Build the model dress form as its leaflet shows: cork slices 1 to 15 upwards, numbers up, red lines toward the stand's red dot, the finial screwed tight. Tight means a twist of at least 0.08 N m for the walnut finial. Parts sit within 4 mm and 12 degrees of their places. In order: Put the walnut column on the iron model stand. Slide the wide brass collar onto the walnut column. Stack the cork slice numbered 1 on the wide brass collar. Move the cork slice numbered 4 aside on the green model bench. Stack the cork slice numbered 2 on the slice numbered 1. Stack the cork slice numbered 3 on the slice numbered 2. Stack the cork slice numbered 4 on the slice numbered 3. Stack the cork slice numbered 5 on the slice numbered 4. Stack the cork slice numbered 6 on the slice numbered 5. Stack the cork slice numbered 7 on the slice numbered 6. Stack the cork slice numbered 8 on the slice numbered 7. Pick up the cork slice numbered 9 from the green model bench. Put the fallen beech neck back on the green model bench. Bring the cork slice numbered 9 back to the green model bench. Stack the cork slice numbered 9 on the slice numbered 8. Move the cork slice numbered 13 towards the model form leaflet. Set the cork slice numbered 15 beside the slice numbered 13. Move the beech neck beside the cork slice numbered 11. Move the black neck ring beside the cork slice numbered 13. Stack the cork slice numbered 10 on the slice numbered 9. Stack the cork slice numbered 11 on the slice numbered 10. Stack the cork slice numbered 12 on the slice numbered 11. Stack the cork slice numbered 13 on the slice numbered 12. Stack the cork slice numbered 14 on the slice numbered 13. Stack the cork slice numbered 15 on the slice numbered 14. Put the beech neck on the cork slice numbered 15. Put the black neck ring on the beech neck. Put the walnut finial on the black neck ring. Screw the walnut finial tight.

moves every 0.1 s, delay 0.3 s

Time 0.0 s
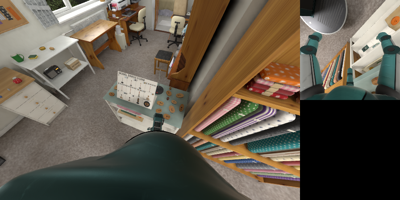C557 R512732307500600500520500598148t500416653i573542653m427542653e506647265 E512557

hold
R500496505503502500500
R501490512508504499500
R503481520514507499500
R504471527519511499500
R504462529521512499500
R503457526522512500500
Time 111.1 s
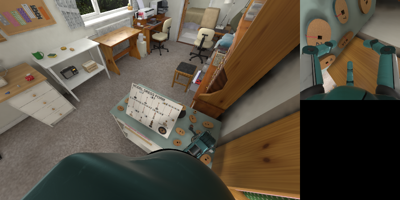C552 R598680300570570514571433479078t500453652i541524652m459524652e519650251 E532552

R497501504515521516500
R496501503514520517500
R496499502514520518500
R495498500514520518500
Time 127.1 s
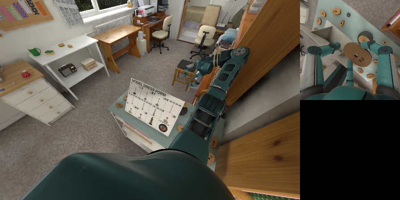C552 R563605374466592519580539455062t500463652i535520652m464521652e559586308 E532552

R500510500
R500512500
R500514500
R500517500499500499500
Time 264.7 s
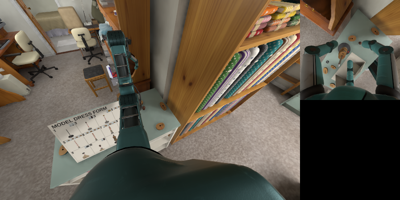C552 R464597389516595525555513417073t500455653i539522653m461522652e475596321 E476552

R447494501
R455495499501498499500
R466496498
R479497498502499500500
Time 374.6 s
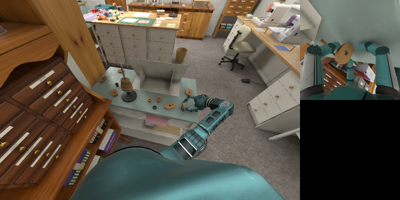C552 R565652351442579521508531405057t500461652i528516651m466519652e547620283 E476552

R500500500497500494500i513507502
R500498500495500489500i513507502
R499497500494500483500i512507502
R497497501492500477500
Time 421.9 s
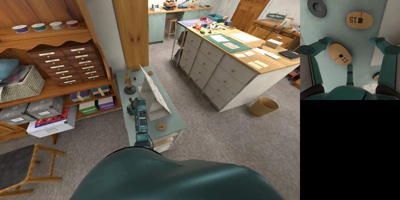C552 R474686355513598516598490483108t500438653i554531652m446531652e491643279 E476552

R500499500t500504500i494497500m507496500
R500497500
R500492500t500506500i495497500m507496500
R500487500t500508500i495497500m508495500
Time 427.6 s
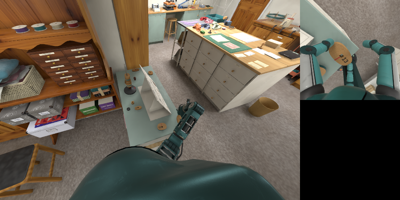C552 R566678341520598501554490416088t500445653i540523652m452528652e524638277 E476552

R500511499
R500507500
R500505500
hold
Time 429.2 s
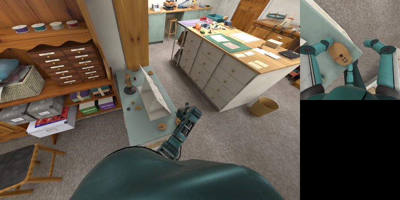C552 R566686340520598501553491416095t500441652i543525652m449530652e522640275 E476552

R499496500t500499500i503502500m499500500
R499491500
R498484500
R498477502501500499500t500505500i498499500m503498500
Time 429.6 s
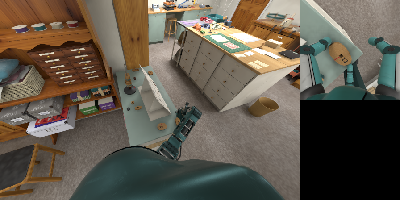C552 R566686340520598501553491416106t500439652i553531653m446531652e522640275 E476552

R499468514503502498500t500511500i492496500m508496500
R499461528506505496500t500512500i490494500m510494500
R496457537508506495500i490494500m510494500
R493456540510505494500t500504500i490494500m510494500
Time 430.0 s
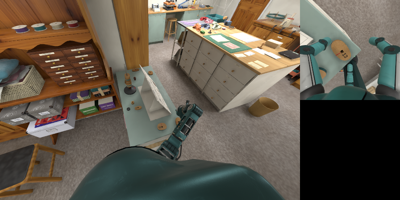C552 R565678341521598503553491416104t500440652i553531653m447530652e522640276 E476552

R488456540511504494500t500503500i490494500m510494500
R483456539512504494500t500508500i490494500m510494500
R479456537512503495500t500512500i490494500m510494500
R475457534512502495500t500512500i495497500m504497500
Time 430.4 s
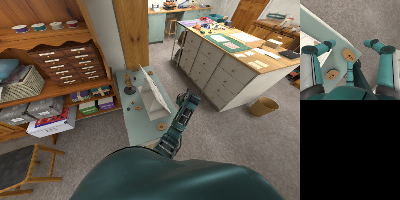C552 R564660357529595513546498411078t500451652i540523653m460523652e523635284 E476552

R471457531512501496500t500505500i496498500m504498500
R467458529512501497500t500505500
R463459526512501497500t500503499i495497499m505497499
R460460523511500497500t500502500i499500500m501500500
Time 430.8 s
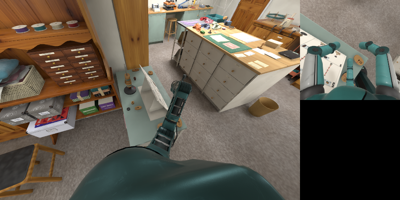C552 R554641373536589528542511410055t500463652i531518653m469518652e519631293 E476552

R456463519511499498500
R453465516510498498500
R449468512509498499500
R446472509509498499500
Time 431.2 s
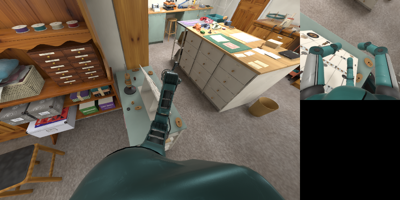C552 R538623385540581542542524413048t500466652i528516652m472516652e512628300 E476552

R444478505507497499500
R442485501505497499500
R440496498502497499500
R440507495499496498500
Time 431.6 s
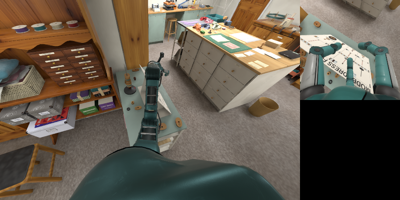C552 R516610390540574554546535418050t500466652i529516653m472516652e500626304 E476552

R445521493494496497500
R451532493491496495500
R459543493488496494500
R467550492486496493500
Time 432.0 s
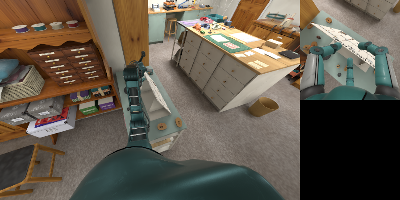C552 R490609389539573557551535421050t500466652i529516653m471516652e486626303 E476552

R475555492485496492500
R482558491484496492500
R489559490484497492500
R494559489485497492500
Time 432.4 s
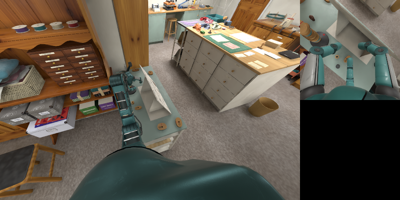C552 R474629385543578545557514419050t500466652i529516653m471516652e477629298 E476552

R498560487485497493500
R502558486485498494500
R504547487488499496500
R505535490492499497500
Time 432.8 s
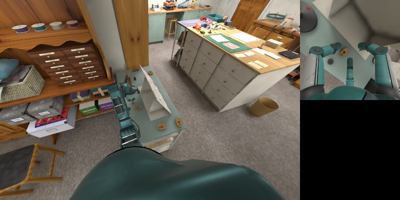C552 R470654380552581528561488422050t500466652i529516653m471516652e474631294 E476552

R504523494495499499500
R503514496497500500500
R502506498499500500500
R501502500
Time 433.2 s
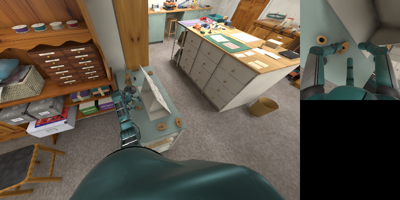C552 R472673375557581516561472426050t500466652i529516653m471516652e475632292 E476552

hold
hold
hold
R502508501500499500500
R505516502
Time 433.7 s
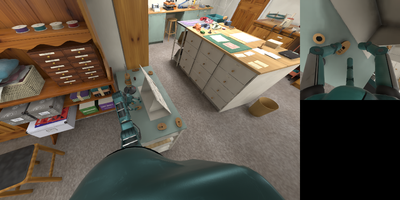C552 R473676374557581515561471427050t500466652i529516653m471516652e475633292 E476552

R507520502
R507518502
R506514501
R504510501
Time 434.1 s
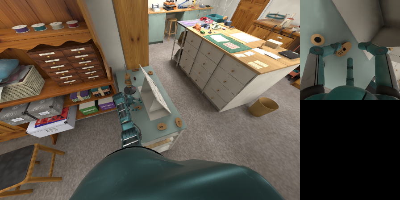C552 R474680375557581516562470427050t500466652i529516653m471516652e476633292 E476552

R502506501
R501503501
R501502500
hold
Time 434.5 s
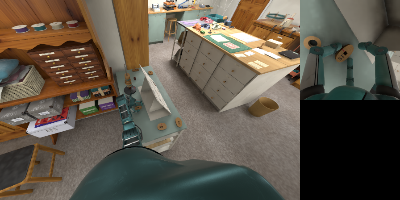C552 R476686375557581516562470427049t500467652i529516653m471516652e477634292 E476552

hold
Rt500502500i497498500m502499500
Rt500507500i492496500m507496500
Rt500504501i498499500m502499500
Rt500504499i494497498m506497498
Rt500503499i495497498m505497498
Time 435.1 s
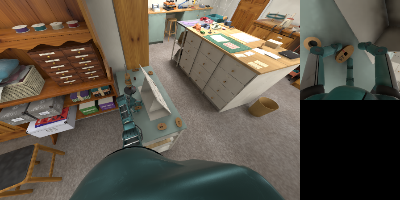C552 R476686376557581516562471427046t500469652i527516653m472516652e477634292 E476552

R500497500m506497499
R500492500m504498499
R500486500m503498499
R500483500
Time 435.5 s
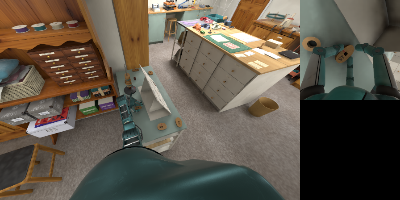C552 R476686376557581516562471427035t500473652i520512651m477513652e477634292 E476552

R500482500m502498499
R500483500
R500487500
R500492500
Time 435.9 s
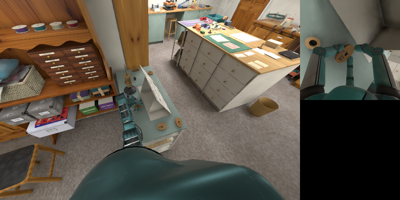C552 R476680375557581516562471427034t500473652i519511651m477513652e477634292 E476552

R500495500
hold
hold
hold
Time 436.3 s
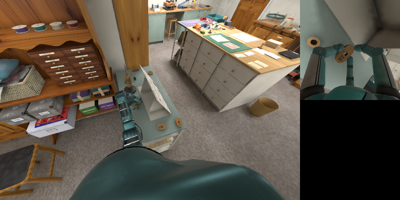C552 R476675375557581516562471427034t500473652i519511651m477513652e477633292 E476552

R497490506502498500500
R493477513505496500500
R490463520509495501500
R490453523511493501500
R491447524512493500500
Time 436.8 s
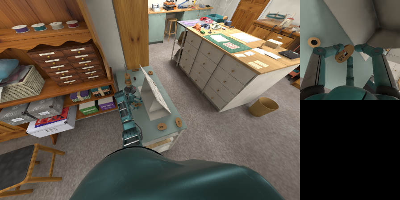C552 R476674376557581517563471427034t500473652i519511651m477513652e477633293 E476552

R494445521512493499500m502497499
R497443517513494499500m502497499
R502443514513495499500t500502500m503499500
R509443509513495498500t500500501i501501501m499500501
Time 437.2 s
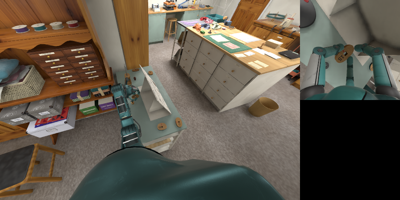C552 R472655386554577534569483430034t500473652i519511651m477513652e475630296 E476552

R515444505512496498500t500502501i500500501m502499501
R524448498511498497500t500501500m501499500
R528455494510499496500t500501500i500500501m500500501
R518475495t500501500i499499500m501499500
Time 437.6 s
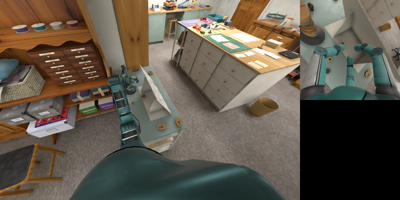C552 R472630393551568553575494434030t500476652i519511651m480512651e475627299 E476552

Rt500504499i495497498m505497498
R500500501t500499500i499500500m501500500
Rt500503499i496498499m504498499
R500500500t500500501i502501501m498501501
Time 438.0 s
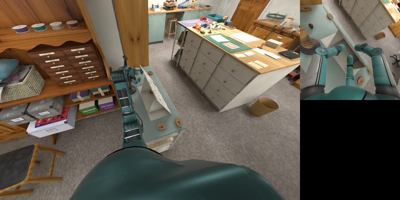C552 R482612392552558562577500436029t500477652i520511652m480511652e478626301 E476552

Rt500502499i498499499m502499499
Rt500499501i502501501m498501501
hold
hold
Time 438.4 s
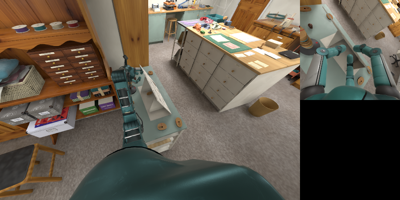C552 R482612392552558562577500436022t500480652i516509651m484510651e478626301 E476552

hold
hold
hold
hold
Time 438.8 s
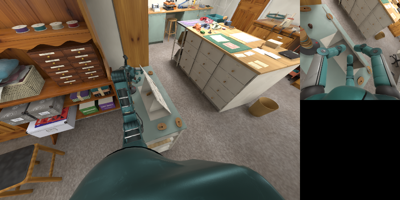C552 R482612392552558562577500436025t500479653i518510652m482510652e478626301 E476552

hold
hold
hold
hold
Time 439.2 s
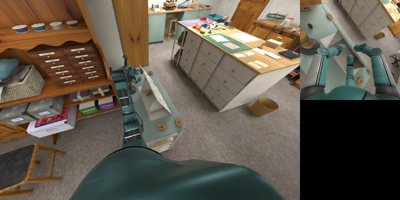C552 R482612392552558562577500436025t500479653i518510652m482510652e478626301 E476552

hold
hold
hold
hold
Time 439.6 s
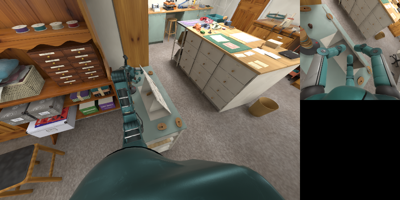C552 R482612392552558562577500436025t500479653i518510652m482510652e478626301 E476552

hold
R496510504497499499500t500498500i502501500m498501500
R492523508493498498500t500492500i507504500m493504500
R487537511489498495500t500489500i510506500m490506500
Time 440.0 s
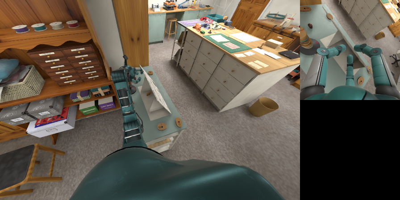C552 R482612392552558562577500436025t500479653i518510652m482510652e478626301 E476552

R485547512486497492500t500491500
R492551513484497488500
R502550514484497486500
R513548516488498490500
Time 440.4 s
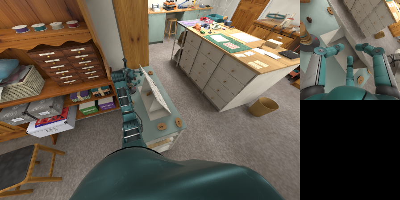C552 R479621395554562557578491438039t500471653i524514652m476514652e477625302 E476552

R520547517492499497500
R520539514496500500500
R515528509498501501500
R508514504
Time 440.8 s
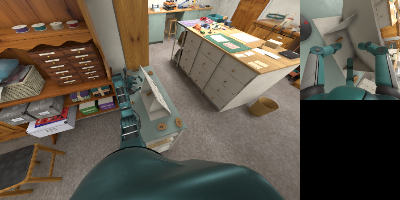C552 R479642400563563545575464445049t500467653i528516652m472516652e476621305 E476552

R502504501500500501500
hold
hold
R501501500
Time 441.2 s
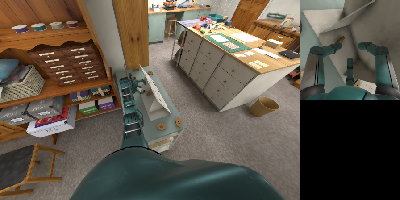C552 R485655404564565542575462446049t500467653i528516652m471516652e478620307 E476552

R501505500e501505500
R500512500e500512500
R499520500e500519500
R499525500e500522500
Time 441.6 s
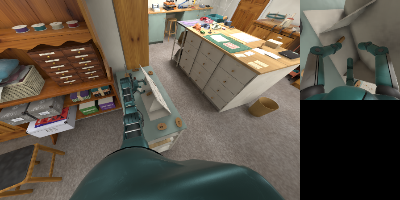C552 R485655404563565542575462446049t500467653i528516652m471516652e479620307 E476552

R500525500e500522500
R500522500e500521500
R500520500e500521500
R500520500e500521500
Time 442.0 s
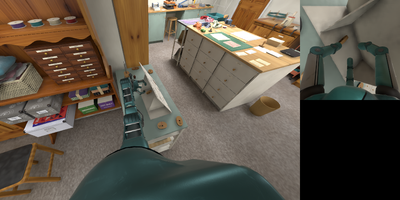C552 R485656404563565542575462446049t500467653i528516652m471516652e479620307 E476552

R500516500e500520501
R500509500e500514501
hold
hold
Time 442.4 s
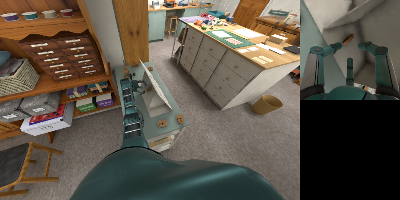C552 R485657404563565542575462446049t500467653i528516652m471516652e479620307 E476552

hold
hold
hold
hold
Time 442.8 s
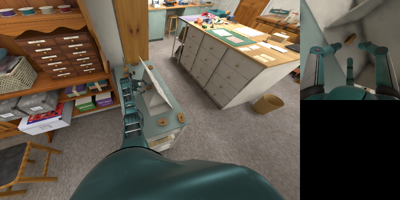C552 R485655404563565542575462446049t500467653i528516652m471516652e479620307 E476552

hold
R505503501500499500500
R511506504500498500500
R517508508
R520508512500499500500
R520507514
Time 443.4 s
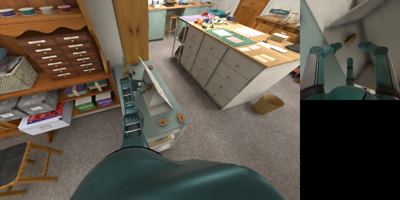C552 R486656405563565542575462446049t500467653i528516652m471516652e479620307 E476552

R519507512
R516505509
R513504505
R509502502
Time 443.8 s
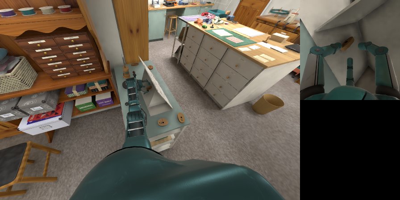C552 R494659409562565543576462448049t500467653i528516652m471516652e483618310 E476552

R506501498
R504500496
R504500494
R504501494
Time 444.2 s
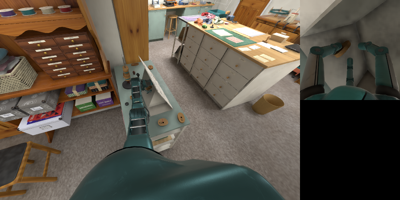C552 R500661412562565543576462448049t500467653i528516652m471516652e486616312 E476552

R504501494
R504500495
R503501495
R501499496
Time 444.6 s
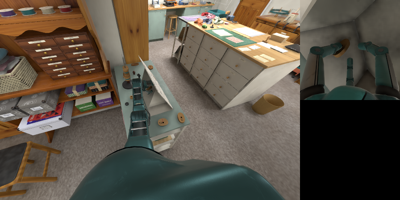C552 R501661410562565543576462448049t500467653i528516652m471516652e487619310 E476552

R499498497
R496496499
R493495500
R491493501
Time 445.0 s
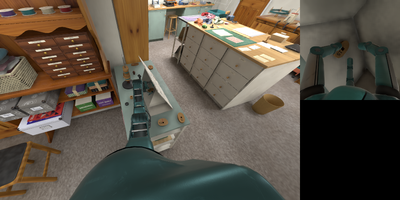C552 R502661408562565543576462448049t500467653i528516652m471516652e488621308 E476552

R490494501
R493495501
R496497500
R499498500
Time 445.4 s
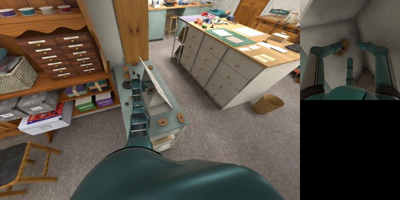C552 R500659407562565543576462448049t500467653i528516652m471516652e487621308 E476552

hold
hold
hold
hold
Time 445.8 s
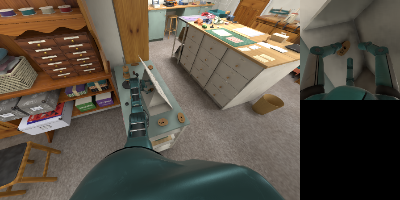C552 R498658408562565543576462448049t500467653i528516652m471516652e485620308 E476552

R502504500501497499500
R505509500502494498500
R508512502502494497500
R509513506501495498500
R508513507501497499500
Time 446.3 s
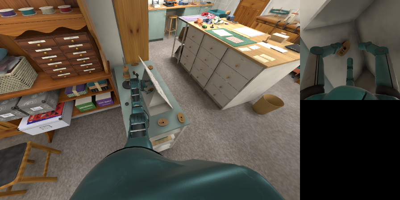C552 R499659408561564546577462450049t500467653i528516652m471516652e486621308 E476552

R507511506
R504507503
R502504502
hold
